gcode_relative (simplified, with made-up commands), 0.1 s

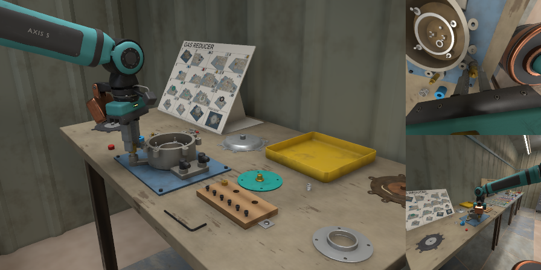R 618 -36 62, -1 0 -100, -93 -38 0, 20. Base. Camera 194 -791 383, 62 70 -34, 74 -68 -5

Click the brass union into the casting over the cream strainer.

G91 G1 X0.2 Y0.4 Z-3.8 A0.0 B0.0 C0.0 S0.0
